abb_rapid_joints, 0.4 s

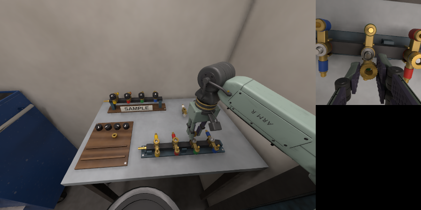R joints 116 103 -62 127 -61 103 -154, 442 -249 100, 0 1 -100, 14 99 1, 24. Torso joints 586. Base. Camera 237 -26 468, 73 -23 -64, -30 -95 0
MoveAbsJ [115.9,103.4,-61.6,126.6,-61.3,103.4,-154.2], vmax, fine, tool0;
g_MoveTo 23.9;
Set_torso [586.1];
Set_base [0.0,0.0,0.0];

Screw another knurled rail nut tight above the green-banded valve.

MoveAbsJ [117.4,102.5,-61.2,127.8,-61.2,103.7,-154.5], vmax, fine, tool0;
g_MoveTo 17.9;
Set_base [-0.1,0.1,0.0];
